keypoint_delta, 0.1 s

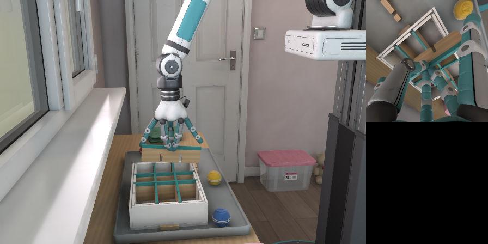R -38 364 1020, 2 100 -1, 10 -1 -99, 1, tips 0 -9 146, 95 -31 143, 4 6 150, -6 6 147, -94 -30 143. Base. Camera 1256, 0 27 96, 100 1 0

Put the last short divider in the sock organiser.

R496500449497501525503500471t500527480i504499496m479469472r517480481l502500501 B500500500
